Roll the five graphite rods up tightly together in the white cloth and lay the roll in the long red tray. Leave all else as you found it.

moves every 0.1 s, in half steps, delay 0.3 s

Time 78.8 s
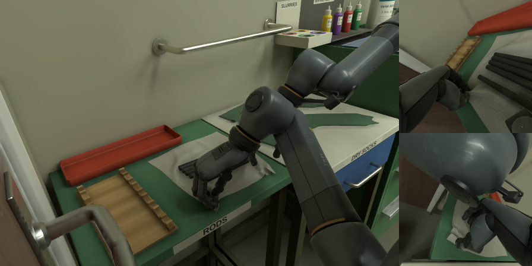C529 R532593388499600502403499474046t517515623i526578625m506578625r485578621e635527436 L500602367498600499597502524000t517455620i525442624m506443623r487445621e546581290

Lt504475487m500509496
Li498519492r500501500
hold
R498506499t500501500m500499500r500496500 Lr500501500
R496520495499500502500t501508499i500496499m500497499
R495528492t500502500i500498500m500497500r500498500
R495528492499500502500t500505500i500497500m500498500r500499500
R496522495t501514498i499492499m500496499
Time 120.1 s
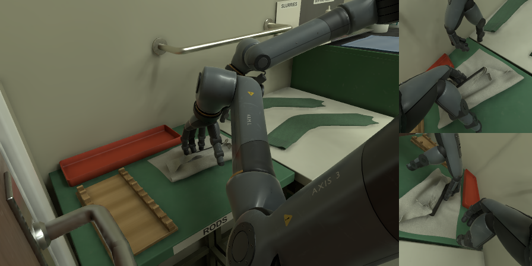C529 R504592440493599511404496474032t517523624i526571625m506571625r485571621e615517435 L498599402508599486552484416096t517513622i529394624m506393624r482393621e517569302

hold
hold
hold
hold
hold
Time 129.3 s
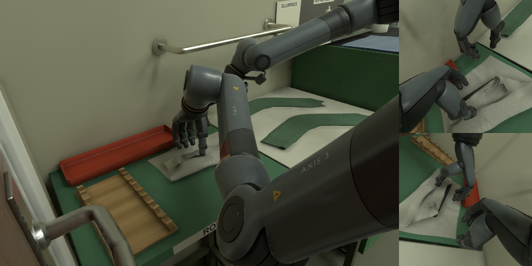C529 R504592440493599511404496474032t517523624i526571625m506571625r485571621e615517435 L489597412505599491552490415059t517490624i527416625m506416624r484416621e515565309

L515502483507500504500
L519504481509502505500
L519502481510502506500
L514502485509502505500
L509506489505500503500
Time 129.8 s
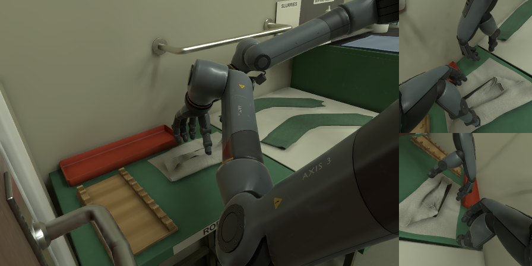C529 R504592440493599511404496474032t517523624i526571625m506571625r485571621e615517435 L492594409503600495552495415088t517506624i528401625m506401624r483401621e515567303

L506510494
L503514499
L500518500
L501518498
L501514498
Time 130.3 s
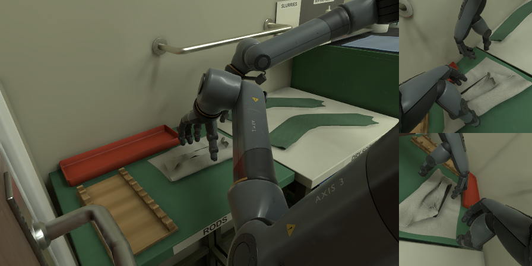C529 R504592440493599511404496474032t517523624i526571625m506571625r485571621e615517435 L495596406499600501552501415088t517506624i528401625m506401624r483401621e517570298

L500512500
L500512500
L500512500
hold
L500502500
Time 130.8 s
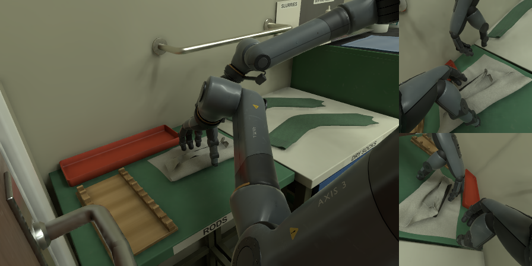C529 R504592440493599511404496474032t517523624i526571625m506571625r485571621e615517435 L495599406499600501552501415088t517506624i528401625m506401624r483401621e518570298

L500500500
hold
Lt500498500i500502500m500502500r500502500
Lt500497500m500501500
L501500498t500499500m500502500r500501500
L502500497i500501500r500503500
Lt500495500i500503500m500503500r500505500
L502500497t500496500i500505500m500505500r500504500
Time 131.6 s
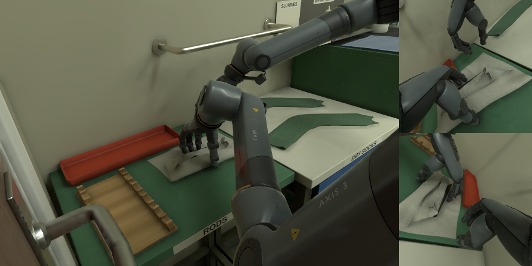C529 R504592440493599511404496474032t517523624i526571625m506571625r485571621e615517435 L495601406499600501552501415084t517503624i528403625m506402624r483403621e518571297

Lt500496500i500505500m500505500r500504500
L501500498t500497500i500504500m500505500r500503500
L501500498i500502500m500501500r500505500
Lt500493500i500504500m500502500r500505500
L501500498t500489500i500506500m500503500r500505500
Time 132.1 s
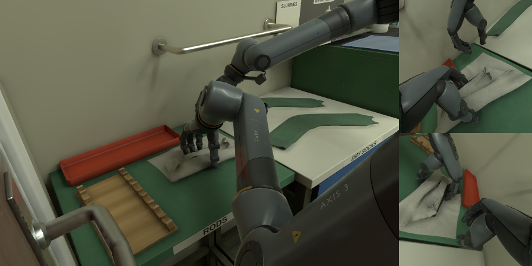C529 R504592440493599511404496474032t517523624i526571625m506571625r485571621e615517435 L495601406499600501552501415074t517499624i528409625m506408624r483409621e519571297

Lt500491500r500504500
Lt500503499i500499500m500500501r500497500
Lt500504499i500498500m500499500
Lt500504500r500496500
Lt500502500r500499500
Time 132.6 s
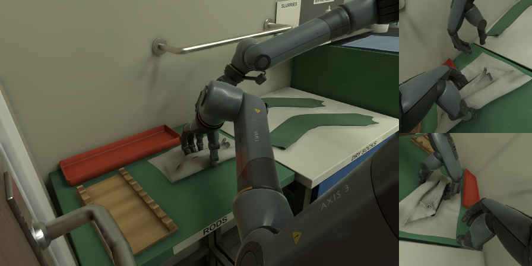C529 R504592440493599511404496474032t517523624i526571625m506571625r485571621e615517435 L496601405499600501552501415066t517493624i527412625m506410624r484413621e519571297

Lt500500501
Lt500499500
Lm500501500
hold
Lt500496500i500504500m500504500r500504500
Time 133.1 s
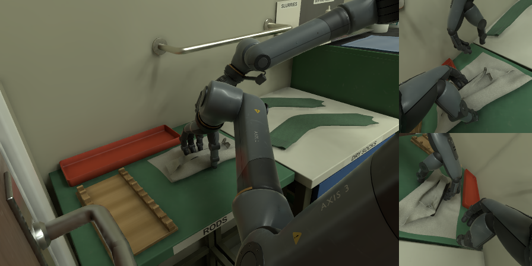C529 R504592440493599511404496474032t517523624i526571625m506571625r485571621e615517435 L496601405499600500552501415072t517497624i528410625m506409624r483409621e519571296

Lt500495500m500502500r501507500
Lt500488500i499507500m500503500
Lt501481499i499511500m500506499r500505500
Lt500487500i499507500m500504500r500501500
L501502498t500499500i500501500m500502500r500499500
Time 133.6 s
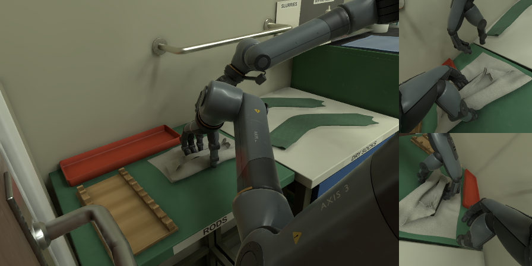C529 R504592440493599511404496474032t517523624i526571625m506571625r485571621e615517435 L496601405499600501552501415066t517494624i527412625m506411625r484414621e519571297

hold
hold
Lt500499500i500502500
L501504498t500498500m500502500
hold
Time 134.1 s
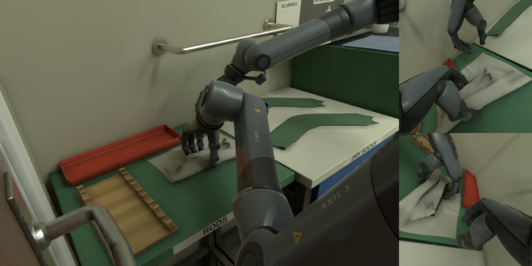C529 R504592440493599511404496474032t517523624i526571625m506571625r485571621e615517435 L496601405499600501552501415066t517494623i527412625m506412624r484413621e519571296

L500506500i500502500m500503500
Lt500497500
Lt501496500i500503500
hold
Lt501494501i500503501
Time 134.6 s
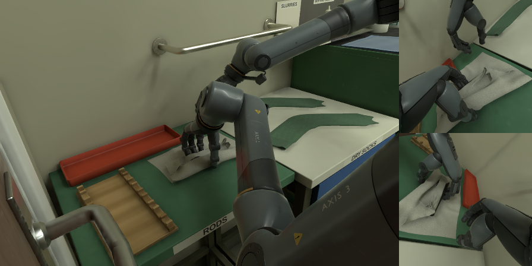C529 R504592440493599511404496474032t517523624i526571625m506571625r485571621e615517435 L496602405499600501552501415067t516496623i527413624m506413624r484413621e519571296

hold
Lt500493501
Lt500495500i500501500m500502500r500502500
Lt500491500i500503500r500505500
Lt501485500i500507500m500504500
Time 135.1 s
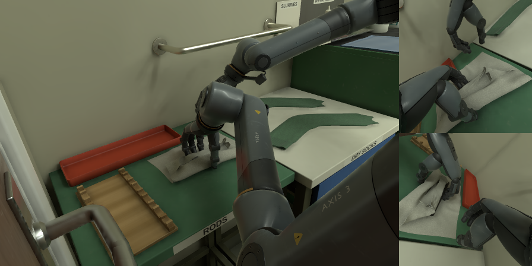C529 R504592440493599511404496474032t517523624i526571625m506571625r485571621e615517435 L496602405499600501552501415067t517496624i527413625m506413625r484413621e519571296

Lt501480499i499510499m500506499r500502500
Lt501481499
Lt501483500i499508500m500505500
Lt500499500i500499500m500500501r500499500
Lt500508500m500497501
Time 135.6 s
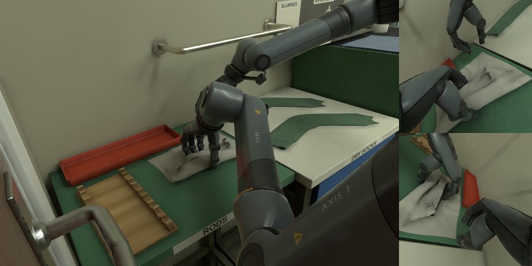C529 R504592440493599511404496474032t517523624i526571625m506571625r485571621e615517435 L496602405499600501552501415065t517494624i527414625m506413624r484414621e519571296

Lt500509499i500496500m500497500
Lt500505500i500499500
Lt500501500m500497500
Lt500499500
hold
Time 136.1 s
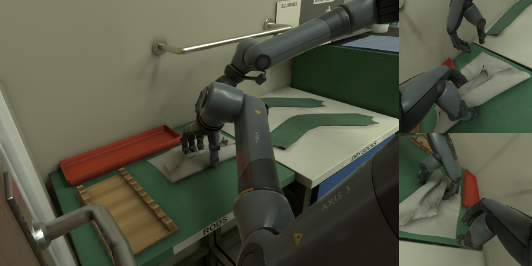C529 R504592440493599511404496474032t517523624i526571625m506571625r485571621e615517435 L496602405499600501552501415064t517494623i527413625m506414624r484414621e519571296

Lt500498500i500502500m500501500r500501500
L501500498t500496500r501506500
L501498498t500498500r500501500
L501498498t500497500i500502500r500504500
L501498498t500492500i500505500m500503500r500504500
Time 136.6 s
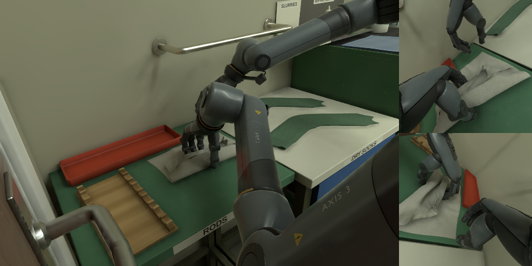C529 R504592440493599511404496474032t517523624i526571625m506571625r485571621e615517435 L496602405499600501552501415063t517493624i527414625m506413624r484414621e519571296

L502498497t501486499i499508500m500505500
L502498497t501481498i499511499m500507499r500504500
L502500497t501482497i499512499m500507499r500503499
L502500497t501484498i499511499
L502502497t501486498i499510499
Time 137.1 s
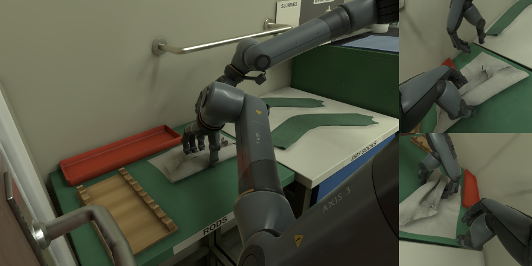C529 R504592440493599511404496474032t517523624i526571625m506571625r485571621e615517435 L496601404499600501552501415052t517486623i527418625m506417624r484419621e519571296

Lt501488499i499509500m500505500
L501504498t500490499i499508500m500504500r500501500
Lt500492499i499506500
Lt500493500m500503500
Lt500495500i500505500
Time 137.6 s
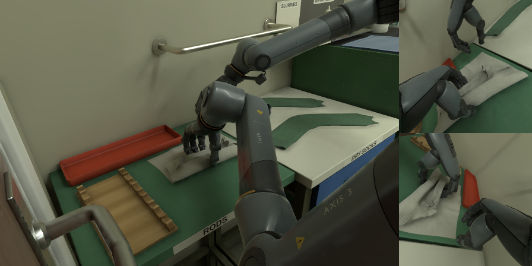C529 R504592440493599511404496474032t517523624i526571625m506571625r485571621e615517435 L497601404499600501552501415051t517485624i527418625m506418624r484420621e519571295

hold
hold
hold
L501504498498500499500t501493499
L502502497t501490499i499507499m500504499
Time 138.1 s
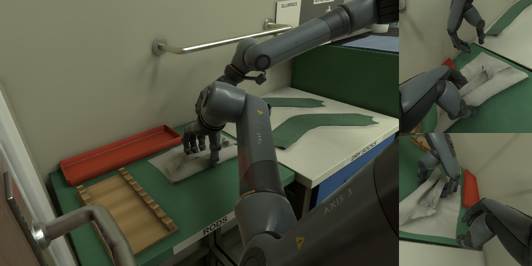C529 R504592440493599511404496474032t517523624i526571625m506571625r485571621e615517435 L497601404499600501552501415052t517487624i527419625m506418625r484420621e519571295

L502502497497500498500t501486498i499509499m500505499r500502500
L502502497
L502502497497500498500
L502502497
hold
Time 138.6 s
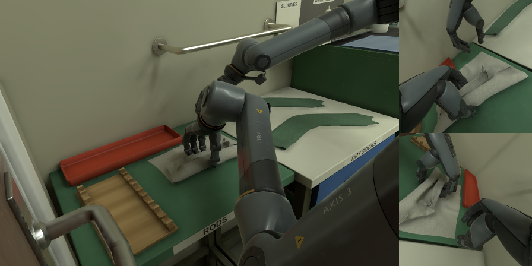C529 R504592440493599511404496474032t517523624i526571625m506571625r485571621e615517435 L497601403500600499552499415051t517486624i527419625m506419625r484420621e519571295

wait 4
Lt501487498i499508499m500504499r500501500
Lt501494500i500504500m500502500r500499500
Lt500501500i500499500m500499500r500497500
Lt500503500i500498500m500498500r500497500
Lt500503500r500497500
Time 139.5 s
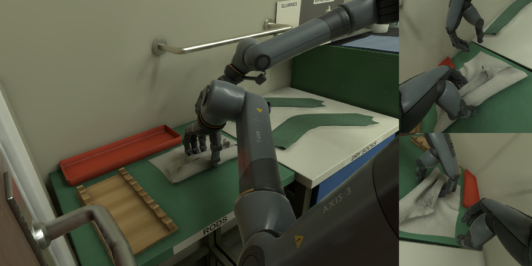C529 R504592440493599511404496474032t517523624i526571625m506571625r485571621e615517435 L497601403501600498552498415051t517486623i527419625m506419624r484421621e519571296

hold
L500498500t500501500
L501498498502500501500
L501496498503500502500
L501496498505500503500
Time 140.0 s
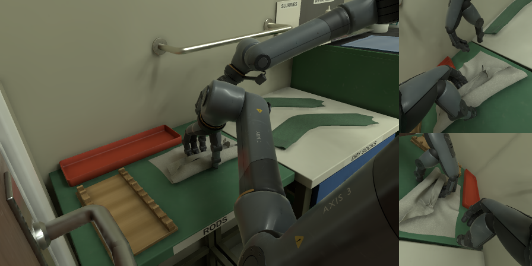C529 R504592440493599511404496474032t517523624i526571625m506571625r485571621e615517435 L497601403501600498552498415056t517490624i527417625m506417625r484417621e519571295

L501496498
hold
hold
hold
Lt500495500i500505500m500505500r500505500
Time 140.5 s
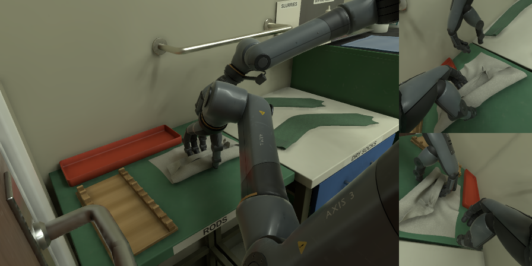C529 R504592440493599511404496474032t517523624i526571625m506571625r485571621e615517435 L497601403499600501552501415057t517490624i527417625m506417625r484417621e520572294

hold
Lt500495500i500505500m500505500r500505500
Lt500496500i500499500m500499500r500505500
Lm500499500
Lt500495500
Lr500499500
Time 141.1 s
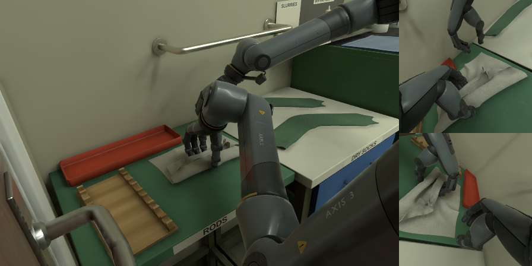C529 R504592440493599511404496474032t517523624i526571625m506571625r485571621e615517435 L497601403499600501552501415051t516487624i527420625m506420625r485423621e520572294

Li500503500m500502500r500501500
Lt501494499i500505499r500501500
Lt501493499m500503499r500501500
hold
hold
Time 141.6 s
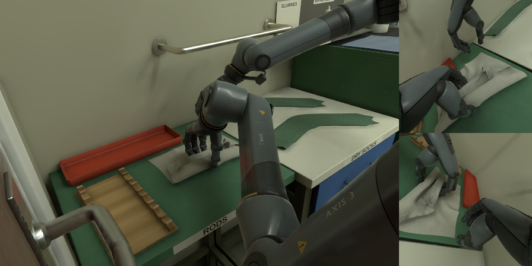C529 R504592440493599511404496474032t517523624i526571625m506571625r485571621e615517435 L497600402499600500552501415050t516485624i527419625m506419625r485424621e520572294

Li500504500m500503500
hold
Lt500494500
Lm500503500
Li500504500
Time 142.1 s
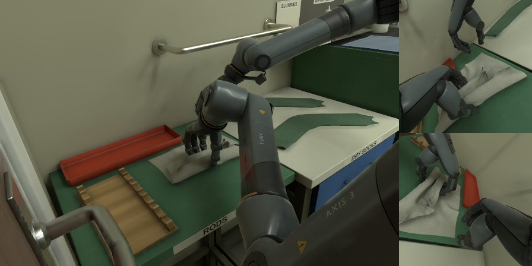C529 R504592440493599511404496474032t517523624i526571625m506571625r485571621e615517435 L497600403499600501552501415046t517483623i527421624m506421624r485424621e519572294

Lt501494499m500503500
Li500504500
hold
hold
hold
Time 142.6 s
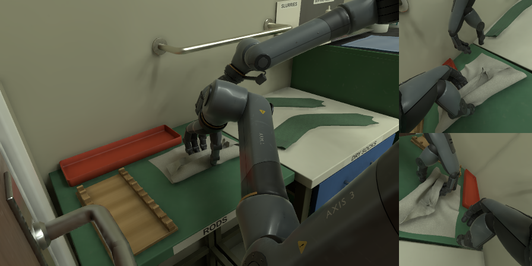C529 R504592440493599511404496474032t517523624i526571625m506571625r485571621e615517435 L497600403499600501552501415044t517482623i526421624m506421625r485424621e519572294

hold
Li500504500
Lm500504500
hold
hold
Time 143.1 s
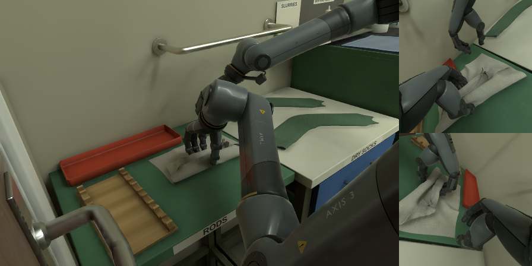C529 R504592440493599511404496474032t517523624i526571625m506571625r485571621e615517435 L497600403499600501552502415044t517481623i526422625m506421625r485424621e519572294

L501508498i500504500
L500510500497500498500
L500512500495500497500
L501512498495500497500
L501512498495500497500
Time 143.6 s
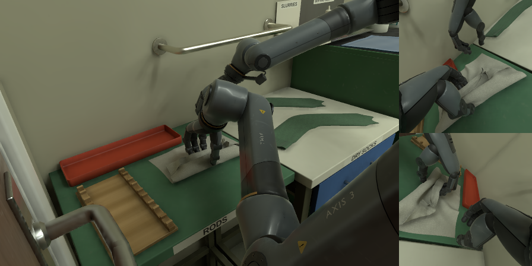C529 R504592440493599511404496474032t517523624i526571625m506571625r485571621e615517435 L497600403499600501552501415043t517481623i526422625m506421625r485424621e519571294

L501514498
L501514498495500497500
hold
Lt501494500
L499514497
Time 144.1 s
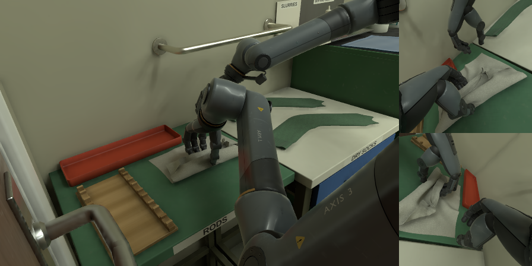C529 R504592440493599511404496474032t517523624i526571625m506571625r485571621e615517435 L497600403500600499552499415044t517482623i526422625m506422625r485424621e519571295

hold
hold
hold
Lt501495499
Lt500498500i500502500m500502500r500499500
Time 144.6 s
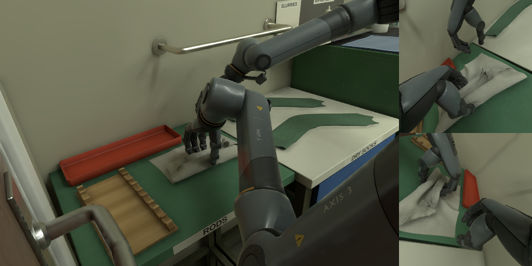C529 R504592440493599511404496474032t517523624i526571625m506571625r485571621e615517435 L497600403501600499552499415044t517482624i526422625m506422625r485424621e519571296

Lt500502500i500501500m500500499r500498500
L502512497t500503500i500499500m500499500r500497500
hold
Li500501500
Lm500501500
Lt501495500r500504500
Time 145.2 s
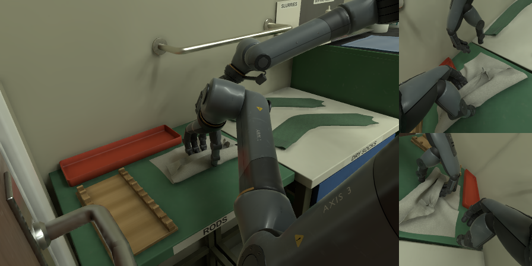C529 R504592440493599511404496474032t517523624i526571625m506571625r485571621e615517435 L497601403501600498552498415051t516487623i527420625m506420625r485422621e519571296

Lt501491500i500504500m500502500
Lt501487499i500506499m500504499
Lt501489499m500503499r500501500
Lt501492499i500504499
Lm500502500
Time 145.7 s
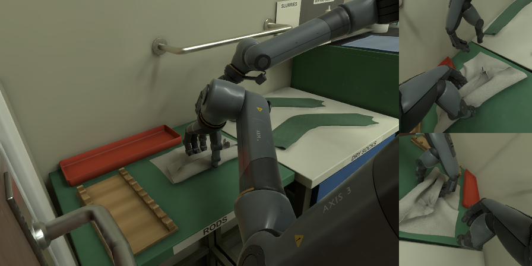C529 R504592440493599511404496474032t517523624i526571625m506571625r485571621e615517435 L497601403501600498552497415050t516486624i527420625m506420625r485423621e519571296

L498506499i500504500
hold
hold
hold
Li500503500
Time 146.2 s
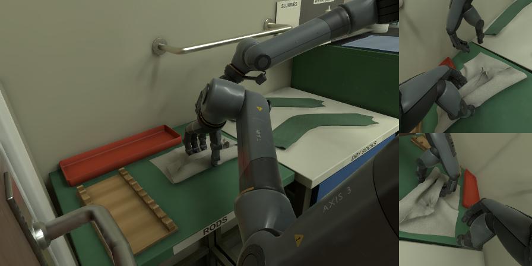C529 R504592440493599511404496474032t517523624i526571625m506571625r485571621e615517435 L497600403501600498552498415048t517485623i527420624m506420624r485424621e519571296

Li500504500
L501508498500500500500
L501510498
L500510496502500501500
hold
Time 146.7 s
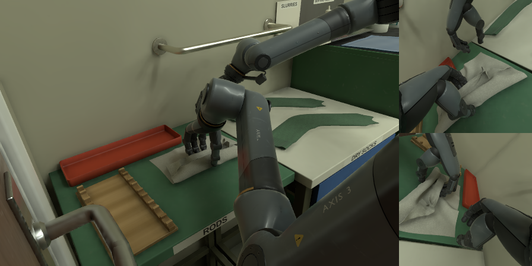C529 R504592440493599511404496474032t517523624i526571625m506571625r485571621e615517435 L497600403501600498552498415048t517485623i527420625m506420624r485424621e519571296

L501512498
L501512498500500500500t500493500
hold
hold
hold
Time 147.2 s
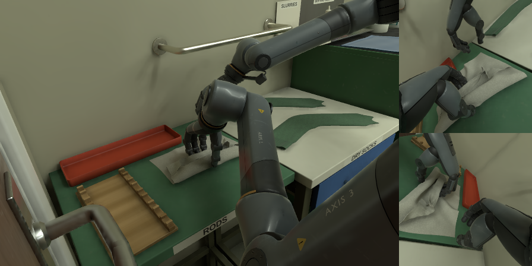C529 R504592440493599511404496474032t517523624i526571625m506571625r485571621e615517435 L498601403500600500552500414049t517485623i527420625m506420624r485424621e519571295

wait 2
L498508499
L498506499t501497500i500501500m500500499r500498500
L498504499t500503500i500497500m500497500r499494500
L500502500t500506500i500495500m500495500r499492500
L499500502t500506500m500495501
L499496502t500503500i500499500m500498500r500498500
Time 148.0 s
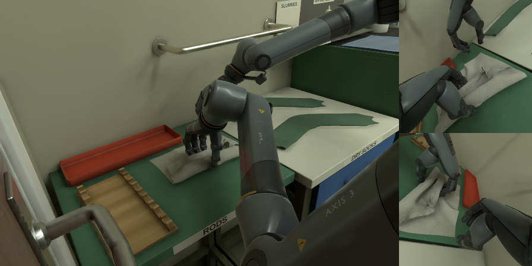C529 R504592440493599511404496474032t517523624i526571625m506571625r485571621e615517435 L497601403500600500552500414050t517486624i527420625m506420624r485423621e519571295

L498494503t500506500i500495500m500495500r500495500
L498492503
L497490505
L497482505t500501500
L498460503r500499500
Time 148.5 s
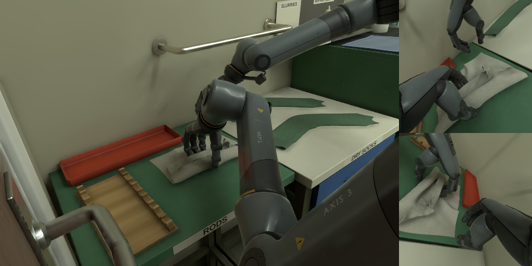C529 R504592440493599511404496474032t517523624i526571625m506571625r485571621e615517435 L497600403500600499552499414064t517493624i527413625m506413625r484414621e519571295

L499442502t500498500i500503500m500503500r500503500
L496456502500498500500t500492500i499509500m500508500r501509500
L493480503500496500500t500489500i499512500m500512500r501512500
L492496502500490500500t500489500i499511500m500512500r501511500
L489500503500484500500t500492500i500505500m500505500r500505500
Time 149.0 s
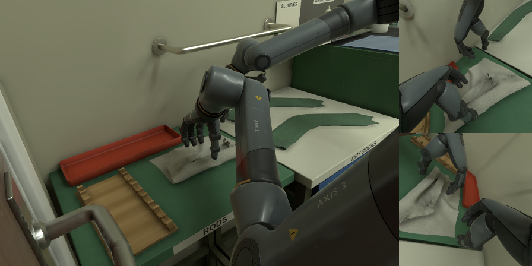C529 R504592440493599511404496474032t517523624i526571625m506571625r485571621e615517435 L496592404500600500552500415067t517495624i527412625m506411625r484412621e517570298

L485500502500478500500t500498500i500503500m500504500r500503500
Rt500498500i500502500m500502500r500502500 L482500503500472500500t500498500
R499500497t500497500i500503500m500503500r500503500 L482500503500468500500i500502500
R499502495 L479500504500466500500t501492498i500506499m500503499
R496502491 L477500503500464500500t500499500i500501500m500499500
